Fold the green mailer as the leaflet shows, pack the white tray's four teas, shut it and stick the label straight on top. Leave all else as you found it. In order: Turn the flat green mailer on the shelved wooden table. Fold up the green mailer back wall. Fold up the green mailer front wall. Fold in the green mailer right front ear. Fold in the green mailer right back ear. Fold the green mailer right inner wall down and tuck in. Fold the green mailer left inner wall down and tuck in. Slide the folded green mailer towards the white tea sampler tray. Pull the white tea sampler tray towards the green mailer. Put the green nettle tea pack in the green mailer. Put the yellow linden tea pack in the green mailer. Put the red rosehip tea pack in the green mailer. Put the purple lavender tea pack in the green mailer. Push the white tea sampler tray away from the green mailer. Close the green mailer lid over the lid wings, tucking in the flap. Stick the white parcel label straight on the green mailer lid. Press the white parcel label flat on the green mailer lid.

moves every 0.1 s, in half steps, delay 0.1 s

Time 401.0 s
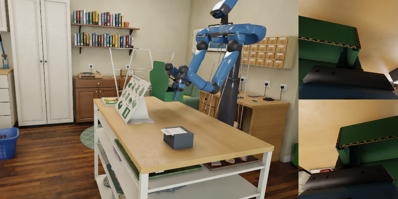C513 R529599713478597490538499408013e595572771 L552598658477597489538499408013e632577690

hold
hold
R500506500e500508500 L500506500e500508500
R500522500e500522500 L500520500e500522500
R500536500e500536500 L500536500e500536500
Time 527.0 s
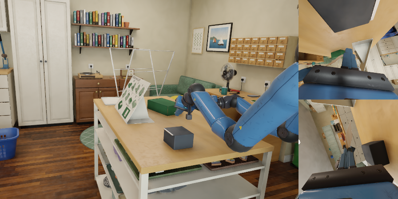C513 R569582552402518496519598490000e664588486 L547590543475567570405470495000e586576431

B485450505
B486452505
B486454505
B487456505
B488458505
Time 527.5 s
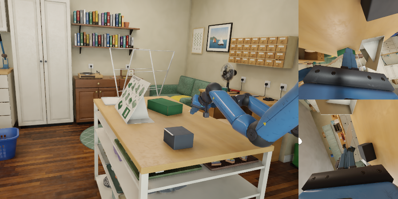C513 R589582563402518494519598491000e682588497 L566590553474567569405470493000e606576440

B488461504
B489464504
B490467504
B491470503
B492474502
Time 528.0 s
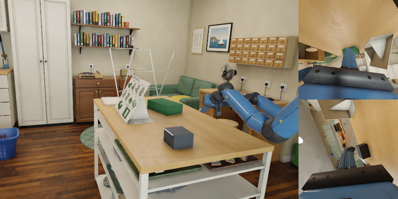C513 R606582573402518493519598491000e703588510 L584590563472567569405470492000e627576452

B493477502
B494480502
B495484502
B497489502
B498493501
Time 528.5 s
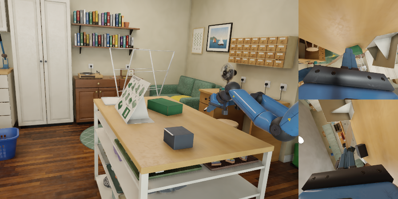C513 R614582578402518492519598491000e711588515 L592590568472567569405469491000e636576457

B499496500
B499497502
B498493506
B496486511
B494479517
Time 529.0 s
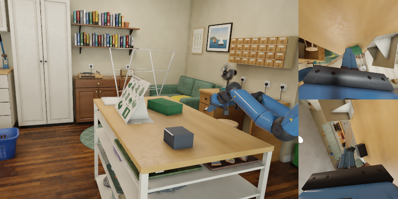C513 R614582577402519490520598492000e714588517 L592590567471567568405470489000e639576458

B492473523
B491467527
B490461531
B489457535
B488455539
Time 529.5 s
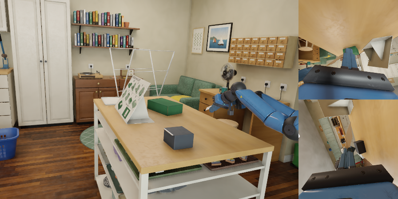C513 R616582578404518481520598493000e719588526 L595590565464567565407470480000e650576460

B488452540
B487450541
B487450542
B487451541
B488452539
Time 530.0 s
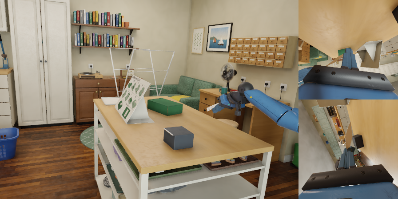C513 R617582578408518464521598497000e728588546 L599590562453567558412470464000e673576469

B488454538
B489458535
B490463531
B491468527
B493474522
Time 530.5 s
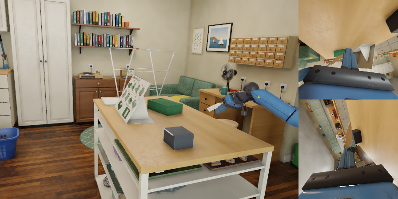C513 R618582578414518453521598499000e733588561 L602590560446567551417470453000e688576477

B495480517
B496487511
B498494505
B500496504
B500490510
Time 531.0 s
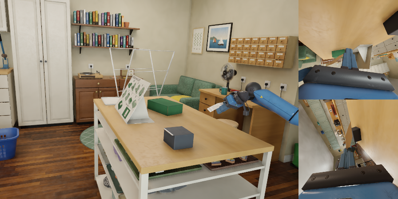C513 R618582578416518449521598500000e733588566 L603590559444567549419470450000e692576480

B500481519
B501472527
B502464535
B502457542
B503452548
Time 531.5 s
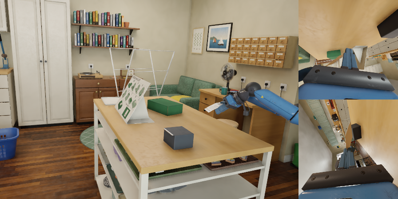C513 R613582577421518441521598503000e730588574 L600590557440567544424470442000e695576485

B504448553
B504445556
B504443557
B504442557
B503443556
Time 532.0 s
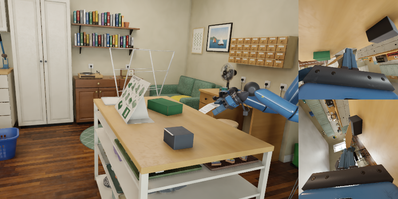C513 R602582573437518425520598507000e715588598 L594590550431567528440470426000e703576504

B503446554
B503450550
B503456545
B502462538
B501470530
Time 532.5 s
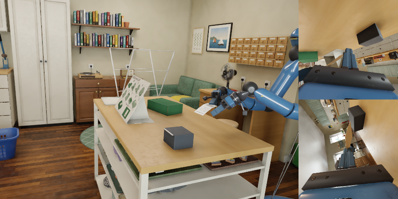C513 R594582568452518414518598511000e701588613 L590590544427567515454470416000e707576518

B501478522
B501486514
hold
B499496501
B500492500
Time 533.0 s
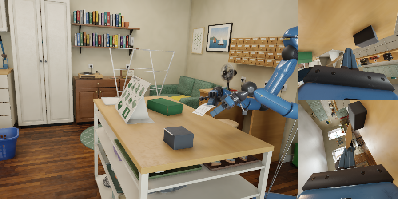C513 R592582566456518412518598512000e697588617 L589590542427567512458470414000e707576522

B500485501
B500480502
B501474503
B501468503
B501463503
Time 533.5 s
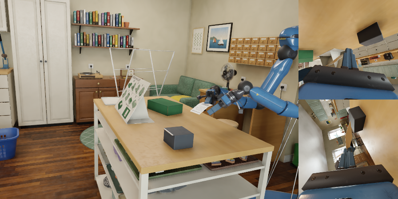C513 R589582575456518412517598512000e694588625 L586590551427567511459470414000e705576530

B501459504
B501456505
B501451505
B501447505
B501445506
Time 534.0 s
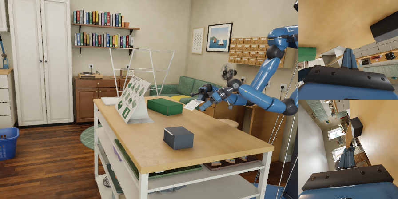C513 R582582595458518411517598512000e686588646 L579590571426567510460470413000e698576552

B501443506
B502440506
B502438506
B502438506
B501438506
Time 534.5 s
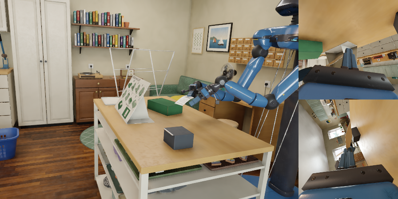C513 R569582626460518410517598512000e671588682 L568590601426567508463470412000e686576588

B501438506
B502438506
B502440506
B501442506
B501444506
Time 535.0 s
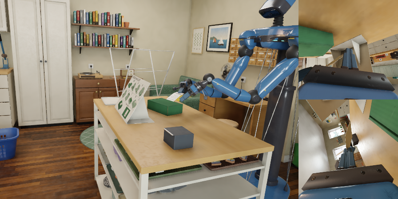C513 R558582654462518409517598513000e658588712 L556590629426567506465470412000e675576618

B502446506
B501450505
B501454504
B501458504
B501463504
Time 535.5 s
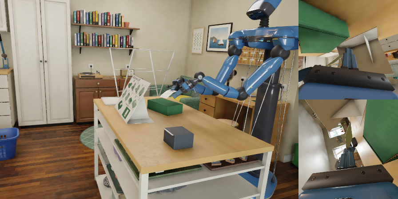C513 R548582676464518408516598513000e647588735 L547590651426567505466470411000e666576642

B501468503
B501473503
B500478503
B500484502
B500490501
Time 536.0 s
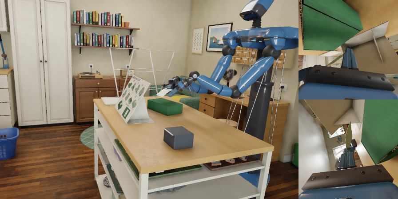C513 R542582687465518408516598513000e641588748 L542590662426567504467470411000e661576655

B500495500
hold
hold
hold
hold
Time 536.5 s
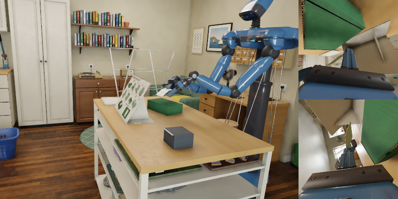C513 R542582687465518408516598513000e640588749 L541590663426567504467470410000e660576656

hold
R497530516 L494504506
R494558525 L489508512
R491558516498502501500 L486508515
R492544501501502497500 L486506515
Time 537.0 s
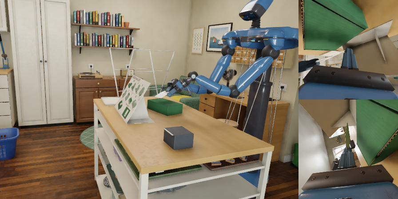C513 R541592691465518408516598513000e641588750 L539591665426567504467470410000e659575657

R497532497511500488500 L486508515
R502524499518500477500 L488508515500502500500
R505522503522500471500 L488508515
R506522504522500471500 L486508515
R506522506522500471500 L486506515
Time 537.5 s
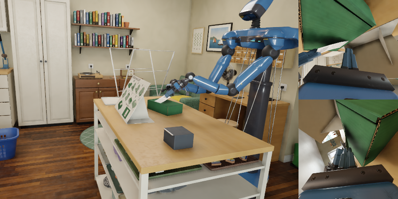C513 R541599691470538413535590527000e637587749 L535594669426567505467470411000e656573658

R506520506521500474500 L485510518
R503512503514500485500 L473518528
L466526537
L472532535
L481534525
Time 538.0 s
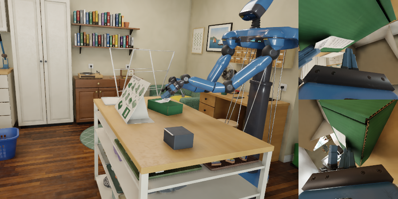C513 R542602692476551417546581536000e634585748 L528600677426567505466470411000e650567662

L491530511
L499522503
L500512500
hold
hold
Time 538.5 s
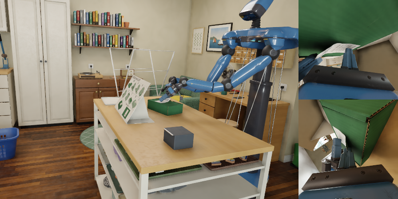C513 R542602692475551417546581536000e634585748 L527604679426567505467469411000e649566663

R500500500499500498512
R500500500
hold
hold
R501500504
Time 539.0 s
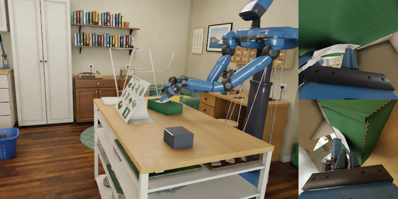C513 R542602692475551417546581536012e635585748 L527604679426567505467469411000e649566663

R511496513
R520490527
R521482537
R515476544
R505466553
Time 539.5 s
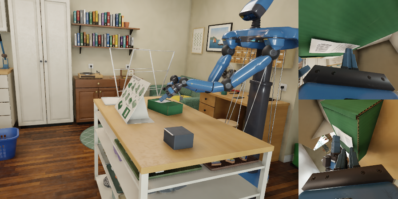C513 R546599698475551417546581536012e638587750 L527604679426567505467469411000e649566663

R498456562
R495452567500498500500
R496456563 L503504501
R498472537 L508490506
R499492511 L517476513
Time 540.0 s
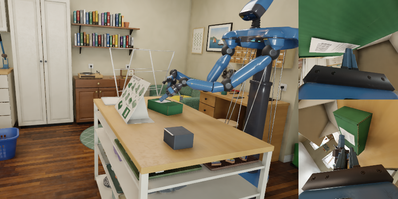C513 R545587715476551417546581536012e635585756 L527604679426567505467469411000e649566663

L531480523
L542502530
L528520520
L509528508
L500522500
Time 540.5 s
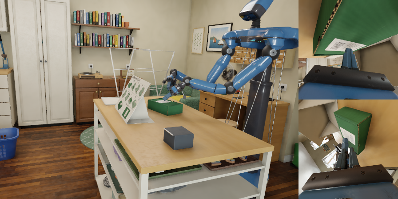C513 R546587715476551417546581536012e634585756 L534605685426567505467470411000e655571665

L500506500
L502492499
L505476503
R500498500 L520474516
L537488528
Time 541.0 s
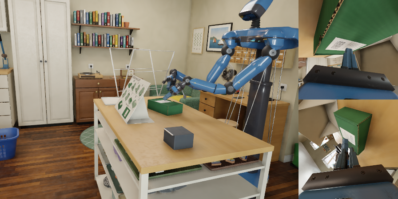C513 R545587715476551417546581536012e634585756 L536601686426567505466470411000e657572665

L536504526
L523516518
L511526507
L503528503
L500516500
